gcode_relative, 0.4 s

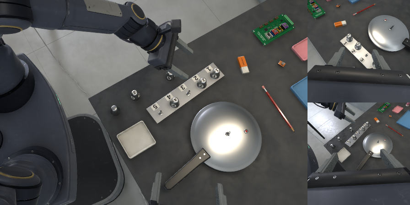R 403 -316 295, 40 65 -65, 84 -54 -3, 110. L 560 -8 136, 59 -41 -70, -57 -82 0, 70. Camera 325 -312 874, 13 29 -95, 92 -39 1

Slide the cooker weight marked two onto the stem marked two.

T2 G91 G1 X-4.9 Y3.3 Z5.0
